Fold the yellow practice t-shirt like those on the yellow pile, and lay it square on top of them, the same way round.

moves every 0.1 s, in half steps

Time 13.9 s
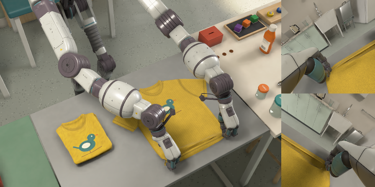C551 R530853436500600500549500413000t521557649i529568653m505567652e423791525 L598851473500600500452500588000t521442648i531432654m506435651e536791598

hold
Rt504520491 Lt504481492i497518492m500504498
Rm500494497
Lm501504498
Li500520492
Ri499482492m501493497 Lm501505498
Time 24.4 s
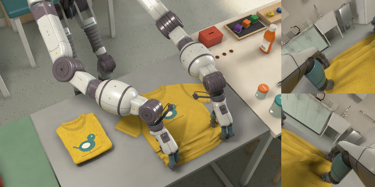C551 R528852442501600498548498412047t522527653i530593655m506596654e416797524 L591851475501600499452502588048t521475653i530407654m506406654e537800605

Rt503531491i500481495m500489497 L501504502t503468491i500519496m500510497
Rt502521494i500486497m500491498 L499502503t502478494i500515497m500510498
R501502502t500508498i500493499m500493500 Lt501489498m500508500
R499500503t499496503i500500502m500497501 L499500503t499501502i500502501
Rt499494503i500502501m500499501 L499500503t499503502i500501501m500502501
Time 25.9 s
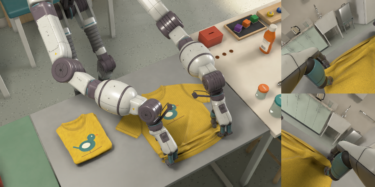C551 R528853443501600498548498412008t523549649i530574652m506579653e414798524 L591851477501600499452502588028t521466653i530418655m506418654e538802607

R501502502t502518493i500488496m500492498 L499504503t503473492i499517495m500509497
Rt502516494i499488496m500494498 Lt503472490i499518494m500510496
R498500501t502517493m500494498 L498500501t502481493i500513496m500508498
Rt501517494i499487496m500493499 L498500501i500513496
Rt501514495i500488496m500494499 Lt502483493i500514495m500505499
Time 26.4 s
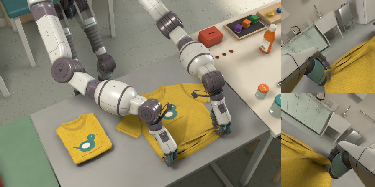C551 R528853443501600498548498412002t523552649i529574653m506575652e414798524 L590851477501600498452502588001t522449649i530428653m506428652e538802608

Rt501511496i500489497 Lt502484494i499513495
Rt500507498i500492498m501496499 Lt501489497i500511497m500503500
Rt500502500i500495499m501498500 Lt501493499i500508498m501501501
Rt499499501i500498500m500499500 Lt500498500i500505499
Rt499498501i500499500 Lt500500501i500504500m500500501
Rt499497501i501500500 Lt499501501i500503500
Lt500501501i500502500
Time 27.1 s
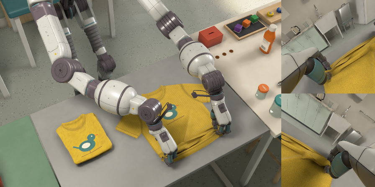C551 R528853443501600498548498412006t522548652i530573654m506574653e414798524 L590851477501600498452502588003t522452652i530429654m506428654e538802608

Rt499498501i500501501m500500501 Lt500501500
Rt500498501 Lt500502501i500501500
Rt500501500i499500500
R500504500i500498500m500499500 Lt500503501i500499500m500499501
Rt500506498i500496498m500497499 Lt499503501
Rt501511497i500493498m501496499 Lt499503501m500500501
Rt502519493i500489495m501493497 Lt500500501i500501500m500502500
Rt503526489i500484493m501491496 Lt501493498i500504499m500502499
Ri499483493m500491496 Lt502484495i499510497m500505498
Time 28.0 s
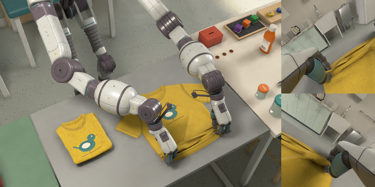C551 R527853443501600498548498412001t523550651i530571653m506572653e414798524 L590851477501600498452502588004t522453653i530430654m506429654e538802608

Rt503525489 Lt502481493i499512496m500506497
Lt503476490i499516494m501508497
Rt503525489i500482493 Lt504472487i500519492m501508496
Rm501491497 Lt504471487m501508496
Rt503526489 Li499519492
hold
Rt503526488i499481493
Rm500491496
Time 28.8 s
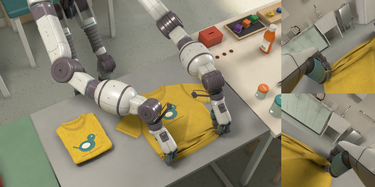C551 R527853443501600498548498412000t522551652i530571654m506571654e414798524 L590851477501600498452502588000t521450652i530430654m506432653e538802608

Rt503527488
Rm500490496
R500500500 L500500500
R502492499498500501500i499480492 L500492500499500498500
R501482497497500499500e492492493 L502482499497500499500
R501470497495500498500t503528488e488490490 L503470501495500498500
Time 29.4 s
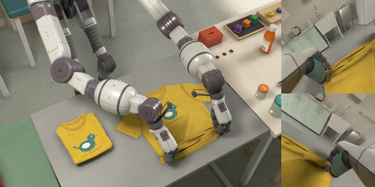C551 R528850443502600497548496412000t522550652i528571654m505569653e413798524 L590849477501600497452503588000t521450652i530430654m506432653e539803609

R501460497494500496500i501480492 L501460502494500496500
R502452499493500495500 L499452503493500495500
R501446497491500496500m501491496 L501446502491500496500
R503442496491500496500t503528487 L500442500491500496500
R504442496491500496500 L500442500491500496500
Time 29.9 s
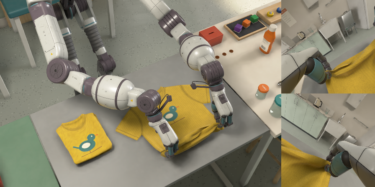C551 R529837442506599489548488413000t523551652i531571654m505569653e409796521 L590835477506599490452512587000t521450652i530430654m506432653e541804613

R503442496491500496500 L503442501491500496500
R501448497491500496500e485488488 L503448501491500496500
R501456497494500496500 L502456499492500497500e514494511
R501470497496500497500 L500472500495500498500
R502486499 L502486499
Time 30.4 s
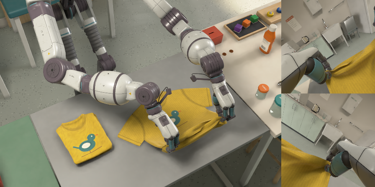C551 R529825441509598483547481414000t523551652i531571654m505569653e407793519 L591824477509598483452519586000t521450652i530430654m506432653e544803616

hold
hold
hold
hold
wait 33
R499492498497500499500 L500490500499500498500
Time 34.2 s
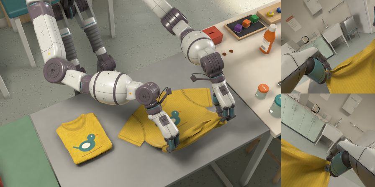C551 R529825441509598483547481414000t523551652i531571654m505569653e407793519 L591824477509598483452519586000t521450652i530430654m506432653e544803616

R501480497495498498500 L499480498496500497500
R500468496494498496500 L500468496494500496500
R499458494494500496500 L502460495494500496500
R499446489491500496500 L503446492491498496500
R501436488488498495500 L502436490488498495500
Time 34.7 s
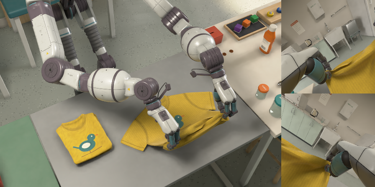C551 R529815439512596477547474416000t523551652i531571654m505569653e405792517 L592813475513597477452526584000t521450652i530430654m506432653e545801616

R501432488487498493500 L504434489487500493500
R502432490489498492500e489480488 L504432489487500493500
R504432489487500493500e492478488 L505432488487498493500
R503432487487500493500e495478489 L505432488487498493500
R504432487487498493500 L504432487487500493500
